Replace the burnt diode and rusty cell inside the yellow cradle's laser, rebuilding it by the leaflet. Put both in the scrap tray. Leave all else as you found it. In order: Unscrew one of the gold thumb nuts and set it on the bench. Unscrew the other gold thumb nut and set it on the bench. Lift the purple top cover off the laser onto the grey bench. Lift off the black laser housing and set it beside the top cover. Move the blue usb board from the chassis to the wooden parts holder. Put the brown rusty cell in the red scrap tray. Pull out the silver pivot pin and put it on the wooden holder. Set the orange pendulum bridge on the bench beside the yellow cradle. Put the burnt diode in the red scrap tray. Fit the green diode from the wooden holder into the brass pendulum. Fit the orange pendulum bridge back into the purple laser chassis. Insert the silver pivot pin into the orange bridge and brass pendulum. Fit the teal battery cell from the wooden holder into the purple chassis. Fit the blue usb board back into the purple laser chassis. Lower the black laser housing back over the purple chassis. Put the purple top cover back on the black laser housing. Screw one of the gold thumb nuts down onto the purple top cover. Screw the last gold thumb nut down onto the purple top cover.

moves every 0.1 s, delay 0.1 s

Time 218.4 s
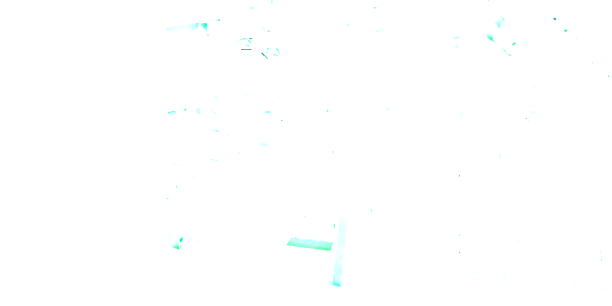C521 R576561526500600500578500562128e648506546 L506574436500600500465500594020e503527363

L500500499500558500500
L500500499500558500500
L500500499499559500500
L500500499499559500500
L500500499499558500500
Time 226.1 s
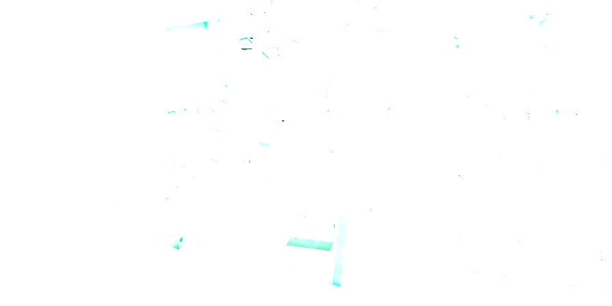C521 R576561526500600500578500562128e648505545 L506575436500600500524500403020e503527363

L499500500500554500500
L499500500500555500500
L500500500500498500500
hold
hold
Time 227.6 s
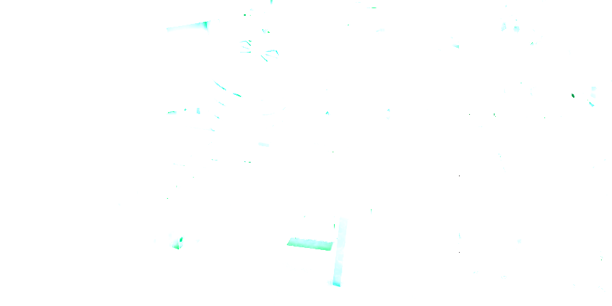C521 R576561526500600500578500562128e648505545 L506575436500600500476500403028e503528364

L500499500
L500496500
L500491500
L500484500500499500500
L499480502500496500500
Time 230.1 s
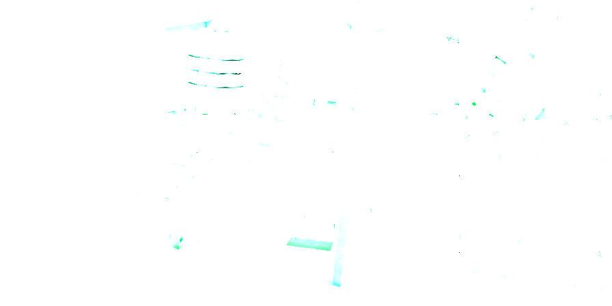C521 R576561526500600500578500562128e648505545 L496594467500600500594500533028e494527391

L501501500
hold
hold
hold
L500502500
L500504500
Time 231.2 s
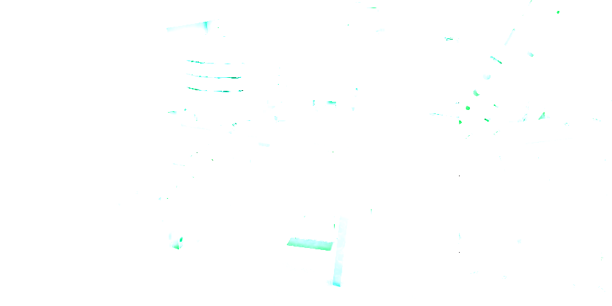C521 R576561526500600500578500562128e648505545 L497599467500600500595500533028e494529392

hold
hold
hold
hold
hold
L500496500
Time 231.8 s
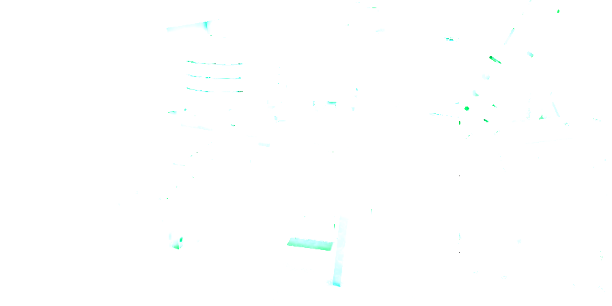C521 R576561526500600500578500562128e648505545 L497600467500600500595500532020e494529392

L500490500
L501480499500495500500
L503470497500488500500
L505459494500479500500e502484496
L507453491500470500500
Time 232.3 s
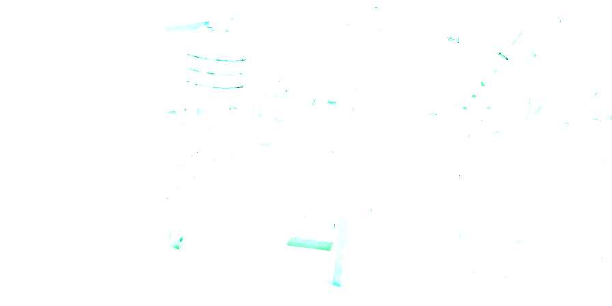C521 R576561526500600500578500562128e648505545 L497589466500600500589500545020e494527391

L509456489499463500500
L510463488499459499500
L511474488500456499500
L511485487500454500500e503493490
L511492487500453500500e503495488
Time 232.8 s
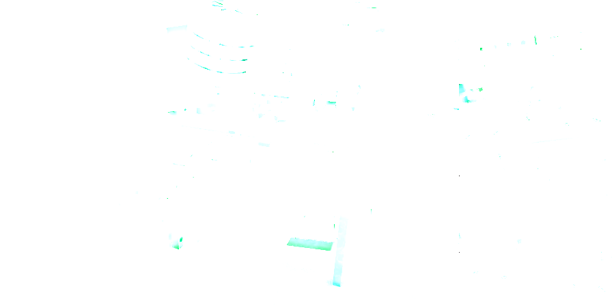C521 R576561526500600500578500562128e648505545 L503569459500600500534500594020e496520387

L512496487500452499500e503497489
L512498486500451499500
L512497487500452500500
L510498488500457500500
L508500490500463499500
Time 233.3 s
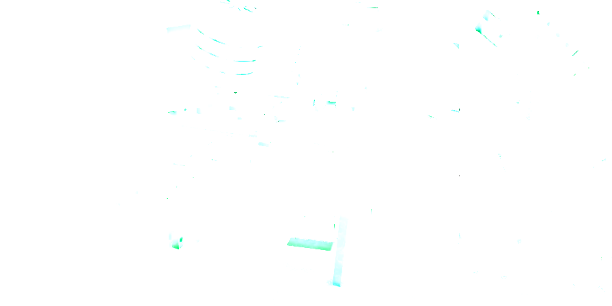C521 R576561526500600500578500563128e648505545 L509567452499600500447499585020e497518381

L506504493500473499500
L504507496500484500500
L502508498500493500500
L501508499
L500506500
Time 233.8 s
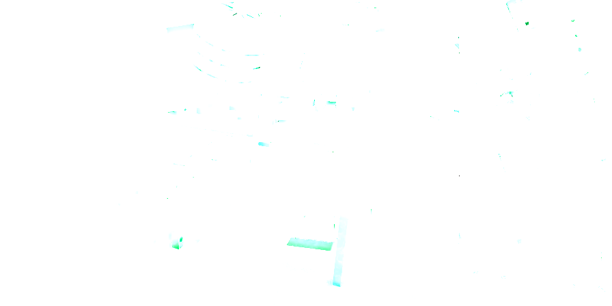C521 R576561526500600500578500562128e648505545 L512570449500600500421500561020e498520377

L499504500
hold
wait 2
L501500501
L501501501499500500500
L501503500
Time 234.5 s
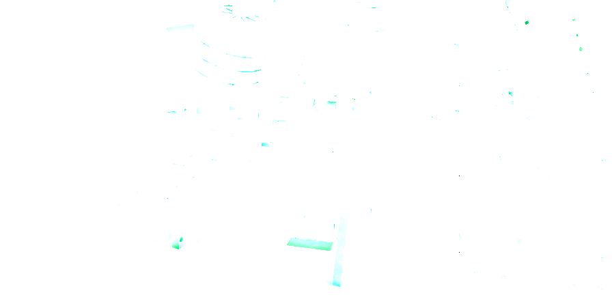C521 R576561526500600500578500562128e648505545 L512571449500600500421500561020e498520377

L500505500
L500505500
L501504500
L501503500
L500501500
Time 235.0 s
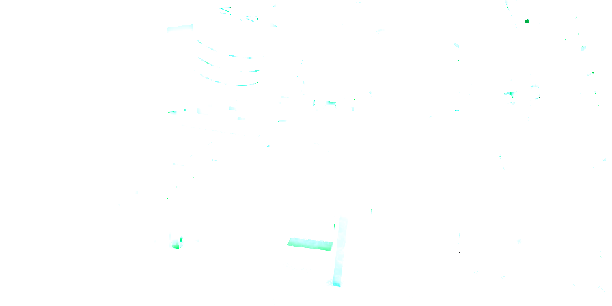C521 R576561526500600500578500562128e648505545 L512573449500600500421500561020e498521377

hold
hold
hold
L500501500500525500500e501497499
L500501500500550500500
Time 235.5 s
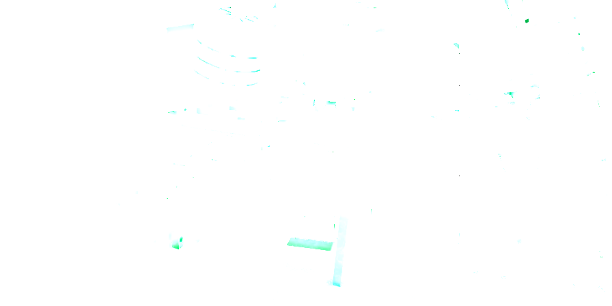C521 R576561526500600500578500562128e648505545 L512573449500600500421500561020e498521377

L500501500500558500500
L500501500500559499500
L500501500500559500500
L500501500500558500500e500500500
L499501500500558500500
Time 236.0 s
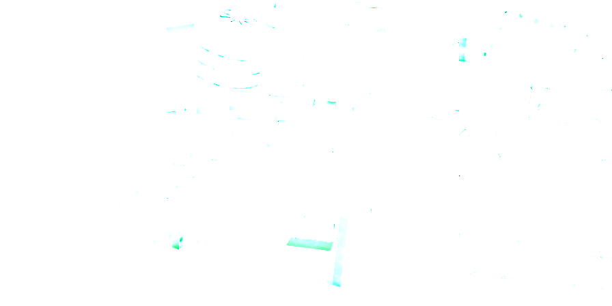C521 R576561526500600500578500562128e648505545 L512573449500600500513500599020e498522377

L499501500500558500500
L500501501500558500500
L500501501500559500500
L500501501500559500500e500500501
L500501501500558500500
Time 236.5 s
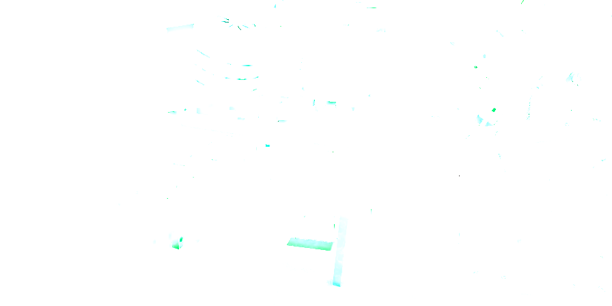C521 R576561525500600500578500563128e648505545 L512573449500600500595500532020e497523377

L500501501500558500500
L500501501500559500500
L500501501500559500500e500499501
L500501501500558500500
L500501500500558500500
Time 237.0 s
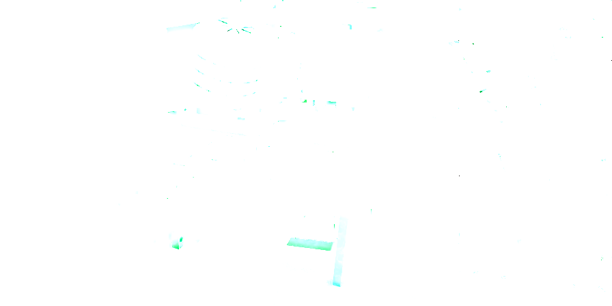C521 R576561526500600500578500562128e648505545 L512574449500600500570500428020e497523377

L500501500500559500500
L500501500500559500500
L500501500500558500500e500501501
L500501500499558500500
L500501500499559500500
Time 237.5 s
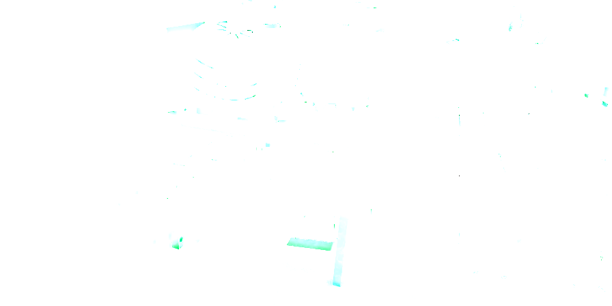C521 R576561526500600500578500562128e648505545 L512574449500600500466500406020e497525378

L500501500500559500500e500501501
L500501500500554500510
L500501500500533500508
L500501500500512500500
hold
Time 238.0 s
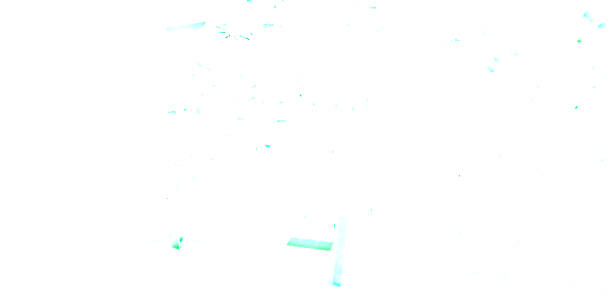C521 R576561526500600500578500562128e648505545 L512574449500600500404500473029e497525378

L500500500500496500500
L500500500500475500500
L500500500500452500500
L500500500500443500500e501495500
L500500500500442500500
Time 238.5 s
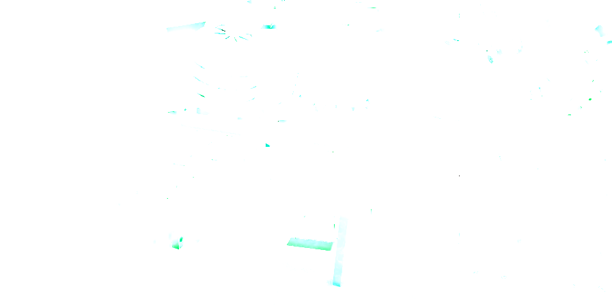C521 R576561526500600500578500562128e648505545 L512574449500600500419500442028e497526378

L500499500500442500500
L500500500500442500500
L500500500500442500500
L500500500500441500500e501495500
L500500500499441500500
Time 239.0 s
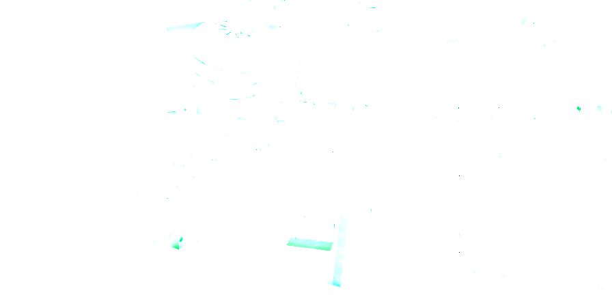C521 R576561526500600500578500562128e648505545 L512574449500600500516500401028e497525378

L500500500500442500500
L500500500500442500500
L500500500500442500500
L500500500500442500500e501496500
L500500500500441500500
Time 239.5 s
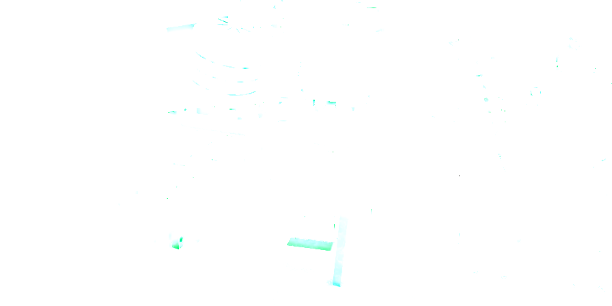C521 R576561526500600500578500563128e648505545 L512574449500600500596500472028e497523378

L500500500500441500500
L500500500500442500500
L500500500500442500500
L500500500500442500500e501495499
L500500500500442500500
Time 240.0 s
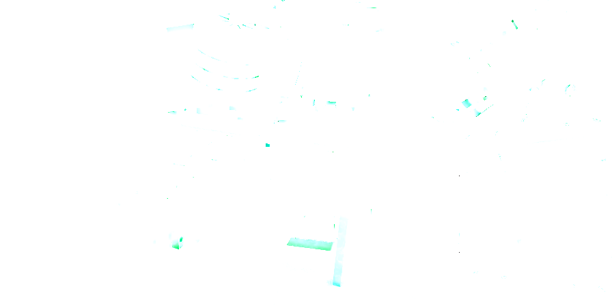C521 R576561526500600500578500562128e648505545 L512574449500600500567500574028e498523377

L500500500500442500500
L500500500500442500500
L500500500500441500500
L500500500500441500500e501496499
L500500500500446500484
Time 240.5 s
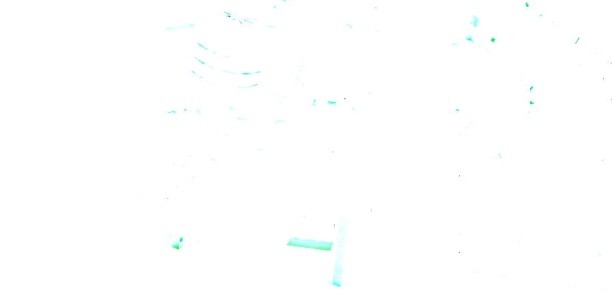C521 R576561526500600500578500563128e648505545 L512574449500600500462500593028e498521377

L500500500500467500500
L500500500500488500500
L500500500
hold
hold
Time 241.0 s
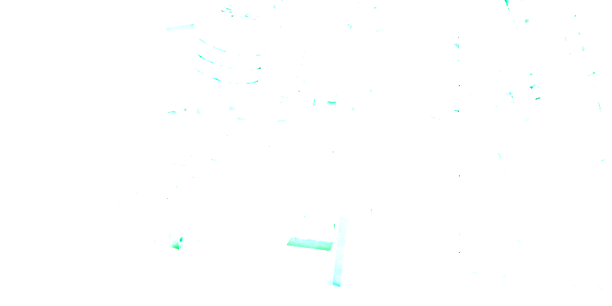C521 R576561526500600500578500562128e648505545 L512574449500600500421500561020e498520377

hold
hold
L500500500500525500500
L500500500500550500500
L500500500500558500500
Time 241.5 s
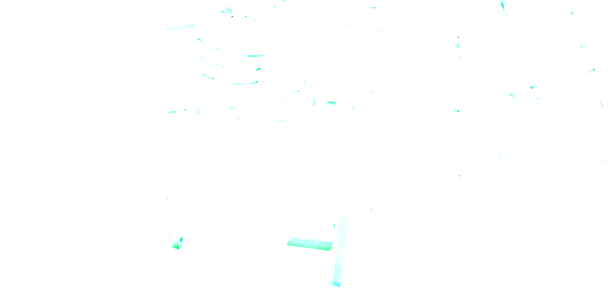C521 R576561526500600500578500562128e648505545 L512574449500600500431500573020e498521377

L500500500500558500500e500500500
L500500500500558500500
L500500501500558500500
L500500501500558500500
L500500500500559500500e500501501
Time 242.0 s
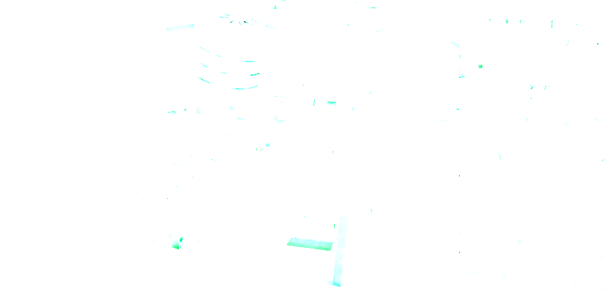C521 R576561526500600500578500562128e648505545 L512574449500600500534500594020e498522377

L500500500500559500500
L500500500499558500500
L500500500499558500500e499501502
L500500500500559500500
L500500500500559500500
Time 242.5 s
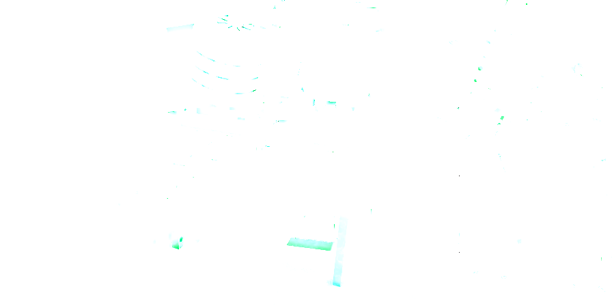C521 R576561526500600500578500562128e648505545 L512574449500600500600500510020e497523377

L500500500500558500500e500501501
L500500500500558500500
L500500500500559500500
L500500500500559500500e500500500
L500500500500558500500
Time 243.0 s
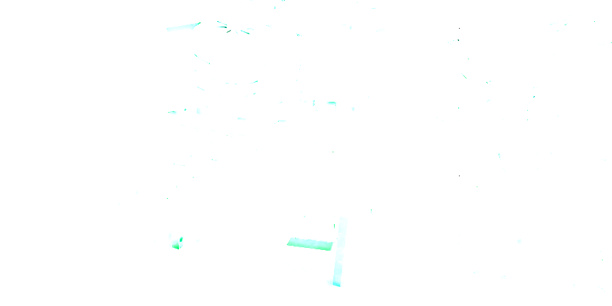C521 R576561526500600500578500562128e648505545 L512574449500600500552500415020e497524378

L500500500500558500500
L500500500500558500500
L500500500500559500500e500500501
L500500500499559500500
L500500500499558500500
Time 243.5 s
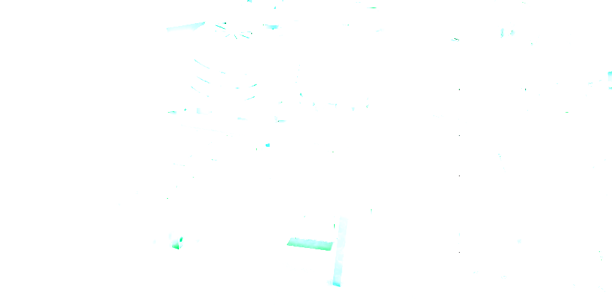C521 R576561526500600500578500563128e648505545 L512574449500600500446500416020e497525378

L500500500500554500510
L500500500500534500508
hold
hold
L500500500500496500500
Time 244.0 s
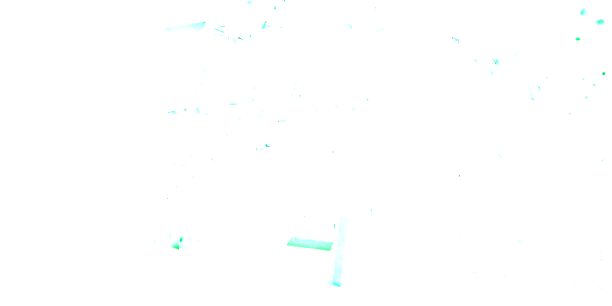C521 R576561526500600500578500562128e648505545 L512574449500600500403500475030e497526378

L500500500500475500500e501496499
L500500500500453500500
L500500500500444500500
L500500500500442500500
L500500500500441500500e501495500
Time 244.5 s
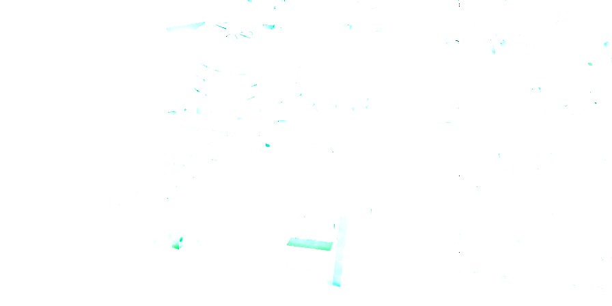C521 R576561526500600500578500562128e648505545 L512574449500600500433500425028e497525378

L500500500500441500500
L500500500500442500500
L500500500500442500500
L500500500500442500500
L500500500500442500500
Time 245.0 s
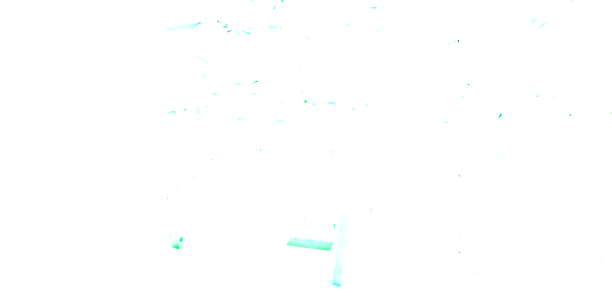C521 R576561526500600500578500562128e648505545 L512574449500600500538500408028e497524378

L500500500500442500500e501495500
L500500500499441500500
L500500500500441500500
L500500500500442500500
L500500500500442500500
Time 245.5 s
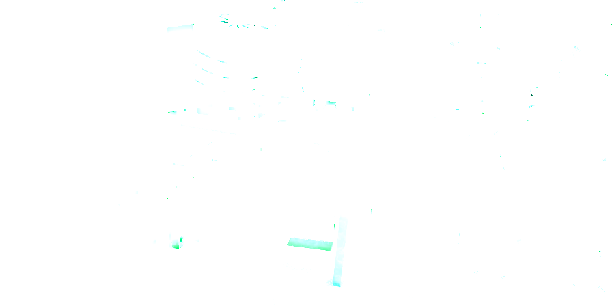C521 R576561526500600500578500562128e648505545 L512574449500600500600500494028e497523377

L500500500500442500500e501495499
L500500500500442500500
L500500500500442500500
L500500500500441500500
L500500500500441500500
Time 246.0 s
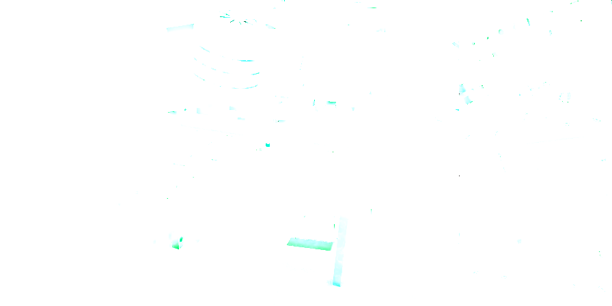C521 R576561526500600500578500562128e648505545 L512574449500600500549500587028e498522377

L500500500500442500500
L500500500500442500500e501496499
L500500500500442500500
L500500500500446500484
L500500500500466500500
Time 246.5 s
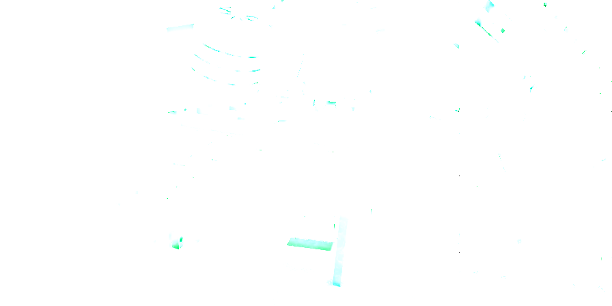C521 R576561526500600500578500562128e648505545 L512574449500600499443501582028e498521377

L500500500500488500500
hold
hold
hold
hold
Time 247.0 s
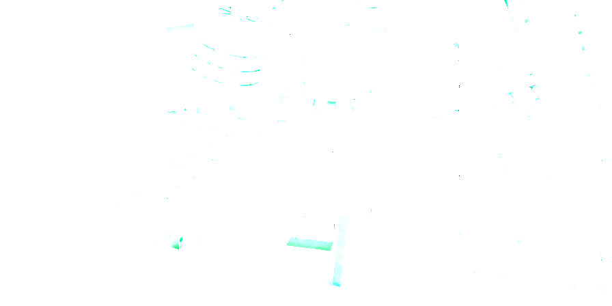C521 R576561526500600500578500562128e648505545 L512574449500600499421501561020e498521377

L500500500500525500500
L500500500500550500500e500499500
L500500500500557500500
L500500500500558500500
L500500500500558500500
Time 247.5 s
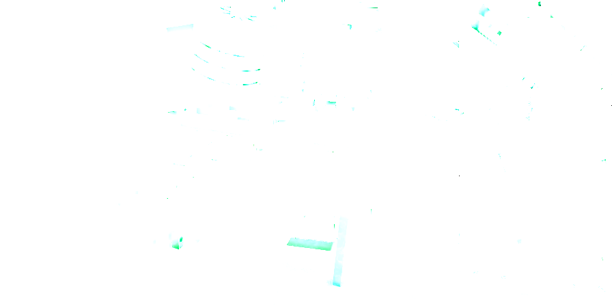C521 R576561526500600500578500563128e648505545 L512574449500600499469500595020e498521377

L500500500500558500500
L500500500500559499500e500501499
L500500500500559499500
L500500500500558500500
L500500500500558500500
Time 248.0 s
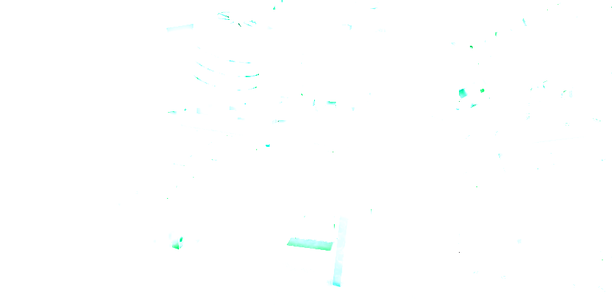C521 R576561526500600500578500562128e648505545 L512574449500600500572500569020e498522377

L500500500500559500500e500500499
L500500500500559500500
L500500500500558500500
L500500500500558500500
L500500500500558500500e500501500
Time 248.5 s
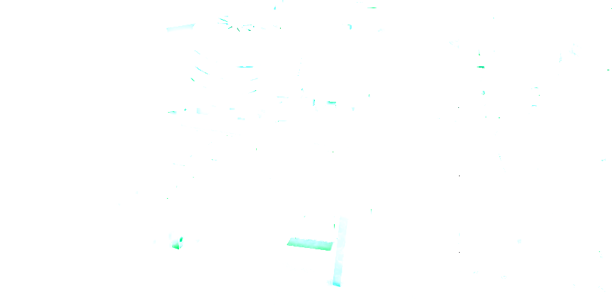C521 R576561526500600500578500562128e648505545 L512574449500600500594500466020e497523378

L500500500500559499500
L500500500500559499500
L500500500500558500500e500500501
L500500500500558500500
L500500500499559500500
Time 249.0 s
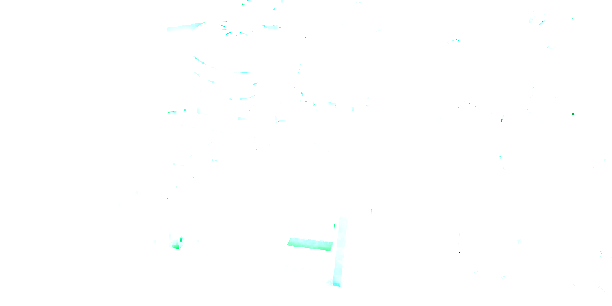C521 R576561526500600500578500562128e648505545 L512574449500600500510500401020e497524378

L500500500499559500500
L500500500500558500500e500500499
L500500500500558500500
L500500500500554500510
L500500500500534500508
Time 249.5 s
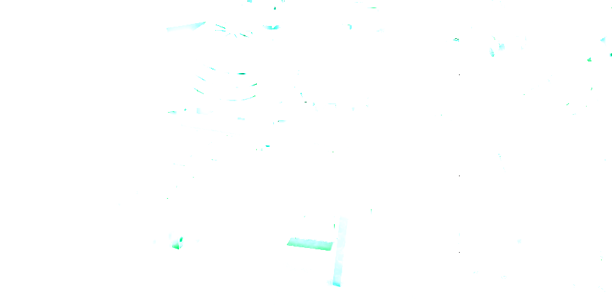C521 R576561526500600500578500562128e648505545 L512574449500600500415500448020e497525378

L500500500500512500500
hold
L500500500500495500500
L500500500500475500500
L500500500500453500500e501495500
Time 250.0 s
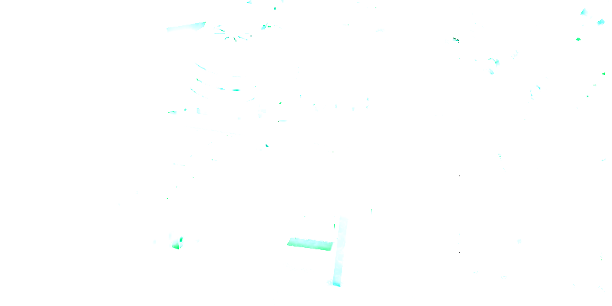C521 R576561526500600500578500562128e648505545 L512574449500600500404500473028e497526378

L500500500500443500500
L500500500500442500500
L500500500500442500500
L500500500500442500500
L500500500500442500500e501496500
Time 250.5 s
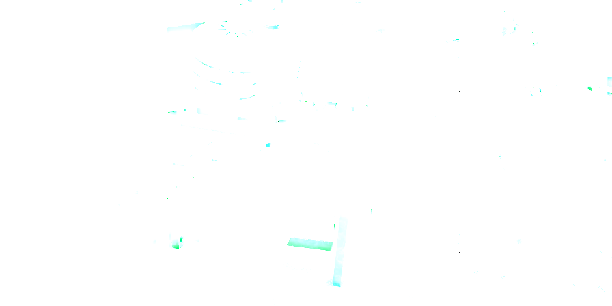C521 R576561526500600500578500562128e648505545 L512574449500600500472500404028e497525378

L500500500500441500500
L500499500500441500500
L500500500500442500500
L500500500500442500500
L500500500500442500500e501495500
